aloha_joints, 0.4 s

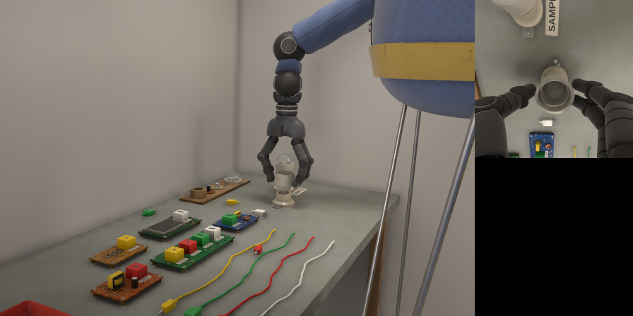R joints -42 88 9 102 -58 -8 -70, 444 -740 80, 0 0 -100, -98 19 0, 58, tips 0 -41 176, 15 40 178, -15 40 178. Torso joints 901. Base. Camera 137 569 408, 32 -93 -20, -94 -33 2
[-0.731, 1.530, 0.162, 1.781, -1.014, -0.148, -1.230, 0.38, 0.000, -0.041, 0.176, 0.015, 0.040, 0.178, -0.015, 0.040, 0.178, 0.901, 0.000, 0.000, 0.000]

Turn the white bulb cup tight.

[-0.751, 1.529, 0.180, 1.785, -1.010, -0.150, -1.992, 0.33, 0.000, -0.037, 0.176, 0.015, 0.035, 0.178, -0.015, 0.035, 0.178, 0.901, 0.000, 0.000, 0.000]
